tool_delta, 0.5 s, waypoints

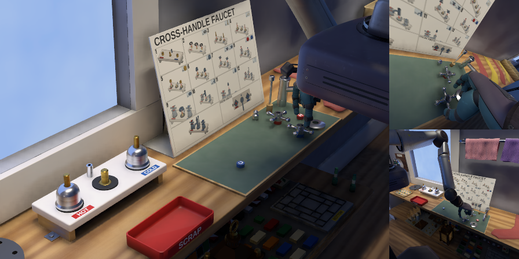R 284 667 1347, 0 100 0, -20 0 98, 37, tips 15 11 124, 15 83 126, 6 43 75, -10 40 66, -21 39 59. Base. Camera 734, 1 47 88, 100 -1 0

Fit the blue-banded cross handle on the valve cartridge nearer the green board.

R500501503500500500501t500500500i500501500m500501501r500500500l500500500 B500501500
